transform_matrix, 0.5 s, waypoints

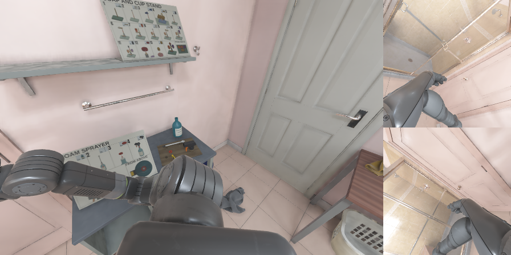R 507 -102 493, 46 88 -6, 87 -47 -14, 96, tips 15 -12 123, 21 106 124, 4 106 125, -13 107 122, -28 104 102. L 443 372 368, 49 -87 -10, -84 -50 21, 96, tips 15 12 123, 21 -106 124, 4 -106 125, -13 -107 122, -28 -104 102. Base. Head -86 34. Camera -1 -84 727, 6 -83 -56, -100 -7 0
right matrix: 0.155 0.873 0.463 0.507 -0.015 -0.467 0.884 -0.102 0.988 -0.144 -0.059 0.493; gripper: 0.096; thumb: 0.015 -0.012 0.123; index: 0.021 0.106 0.124; middle: 0.004 0.106 0.125; ring: -0.013 0.107 0.122; little: -0.028 0.104 0.102
left matrix: 0.231 -0.843 0.486 0.443 0.016 -0.496 -0.868 0.372 0.973 0.208 -0.101 0.368; gripper: 0.096; thumb: 0.015 0.012 0.123; index: 0.021 -0.106 0.124; middle: 0.004 -0.106 0.125; ring: -0.013 -0.107 0.122; little: -0.028 -0.104 0.102
base: 0.000 0.000 0.000
head: -1.498 0.599

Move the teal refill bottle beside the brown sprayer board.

right matrix: 0.155 0.872 0.465 0.505 -0.016 -0.468 0.884 -0.108 0.988 -0.144 -0.059 0.493
left matrix: 0.231 -0.844 0.485 0.442 0.014 -0.495 -0.869 0.366 0.973 0.207 -0.103 0.370
